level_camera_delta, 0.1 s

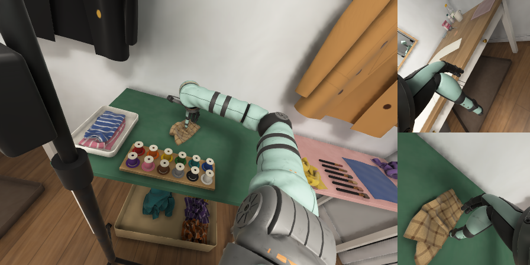R 76 430 570, 2 100 -7, 47 6 88, 53, tips 13 6 105, 18 71 106, 3 72 105. L -540 329 31, 0 100 0, 89 0 -46, 81, tips 13 10 103, 18 -89 104, 3 -89 105. Base. Head -55 30. Camera 497, 17 63 76, 97 -26 0

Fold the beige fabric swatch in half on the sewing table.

R504503499504509500501t500500500i500500500m500500500 L500500500 B500500500
